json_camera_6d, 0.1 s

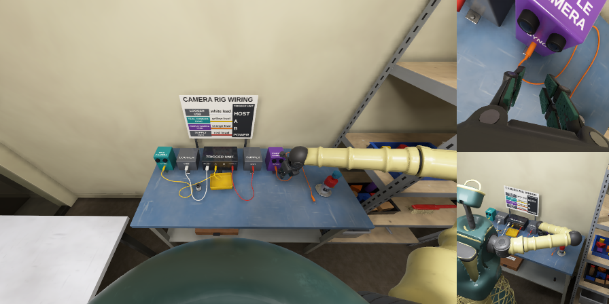R 323 119 865, 7 44 90, 96 -26 6, 40. Base. Camera 787, 0 -70 -72
{"arm": {"position": [0.323, 0.119, 0.865], "rotation": [-0.260, -0.860, 0.439, 0.963, -0.262, 0.057], "gripper": 0.040}, "base": [0.000, 0.000, 0.000]}

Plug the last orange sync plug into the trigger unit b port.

{"arm": {"position": [0.334, 0.122, 0.859], "rotation": [-0.495, -0.809, 0.316, 0.864, -0.498, 0.080], "gripper": 0.040}, "base": [0.000, 0.000, 0.000]}
